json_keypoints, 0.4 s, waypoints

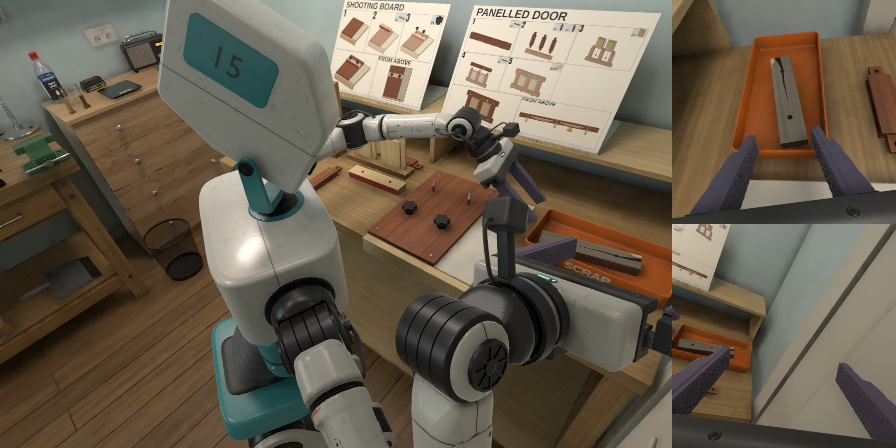R 375 -405 1238, 95 13 -29, 22 -92 33, 128. L 642 -44 958, 42 -56 -71, -82 -57 -4, 64. Base. Camera 31 -559 1562, 19 74 -65, 93 -35 -13
{"right": {"points": [260.9, -419.9, 1273.0, 358.1, -336.6, 1214.0, 391.2, -472.6, 1262.4]}, "left": {"points": [592.1, 23.9, 1043.5, 607.8, -67.6, 956.6, 677.1, -20.0, 959.8]}, "base": [0.0, 0.0, 0.000]}

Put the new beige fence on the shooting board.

{"right": {"points": [260.7, -420.0, 1273.0, 358.1, -336.9, 1213.9, 391.0, -472.8, 1262.3]}, "left": {"points": [526.4, 147.3, 1042.9, 537.0, 61.3, 949.8, 608.9, 104.4, 956.2]}, "base": [-0.1, 0.0, 0.000]}
